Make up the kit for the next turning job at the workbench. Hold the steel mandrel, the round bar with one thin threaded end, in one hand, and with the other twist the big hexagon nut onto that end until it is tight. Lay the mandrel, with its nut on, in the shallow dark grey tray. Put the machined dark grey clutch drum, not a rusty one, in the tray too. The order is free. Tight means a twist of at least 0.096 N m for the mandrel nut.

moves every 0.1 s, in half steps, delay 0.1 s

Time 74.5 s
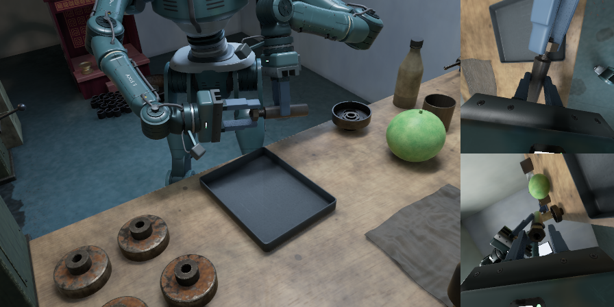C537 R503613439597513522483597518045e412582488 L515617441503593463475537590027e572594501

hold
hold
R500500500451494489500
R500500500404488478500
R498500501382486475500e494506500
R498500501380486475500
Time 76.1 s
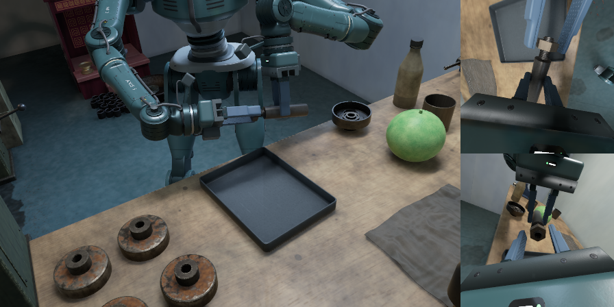C537 R502613439597512521522421442045e411589490 L515617441503593463475537590027e572594500

R500500500379486473500
R500500500379486473500
R500500500380486475500
R501498502380486475500
R498500501380486475500
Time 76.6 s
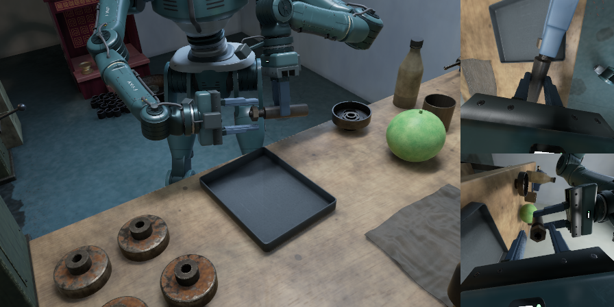C537 R503613439597512522498417556045e412592491 L515617441503593463475537590027e572594501

R498500501380484475500
R500500500382484475500
R501500502382484475500
R501500502379486473500
R500498500379486473500e496504501
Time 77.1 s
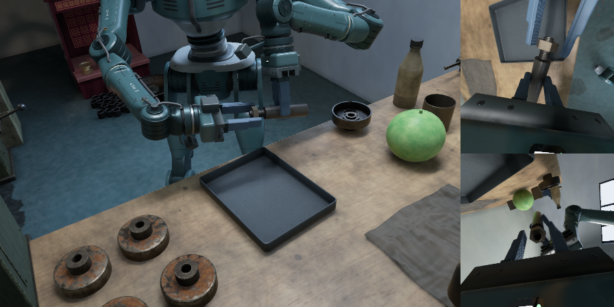C537 R503613439597512522477513596045e412595492 L515617441503593463475537590027e572594501

R500500500380484475500
R498500501380484475500
R501498502380484475500
R501498502389486477479
R500498500428492484500
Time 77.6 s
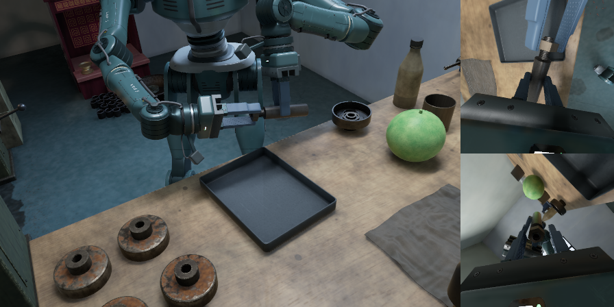C537 R503613439597513521481594530041e412596492 L515617441503593463475537590027e572594500

hold
R498502501496500499500
R498502501509500502500 L501494502500500500500
R500502500549506511500
R500500500592512521492
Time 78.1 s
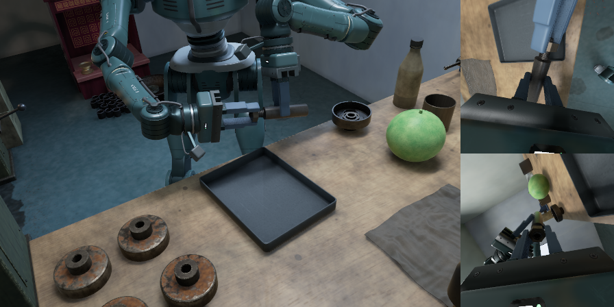C537 R503613439597512521482593532030e413597492 L515617442503593463476536590027e571594500

R498500501614514527500
R498500501620514525500
R500500500620516525500
R500500500620516525500
R498498501620514525500
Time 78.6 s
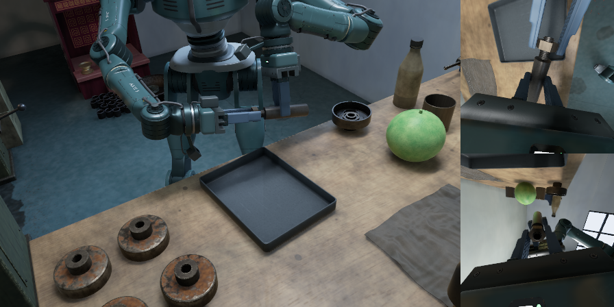C537 R503613439597513522477511597030e412595491 L515617441504593463476536590027e571594500

R498500501620516525500e496488493
R500500500618516525500
R500500500618516525500
R500498500620516525500
R500498500620516525500
